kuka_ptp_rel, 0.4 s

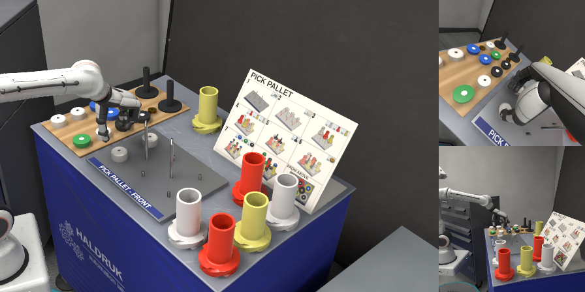R joints -21 -17 120 3 48 -33, 471 230 106, -2 5 -100, 82 57 1, 66, tips 21 22 177, 34 111 178, 9 109 177, -14 59 86, -31 57 79. Torso joints 302. Base. Camera 166 -1123 1053, 36 72 -59, 91 -41 6

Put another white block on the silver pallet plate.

PTP_REL {A1 -4.83, A2 5.83, A3 -5.54, A4 6.53, A5 3.71, A6 -17.31}
GRIP(67.7)
SET_ring({ring_x 0.2, ring_y 0.0, ring_z 1.7})
SET_little({little_x -0.5, little_y -0.6, little_z 2.6})
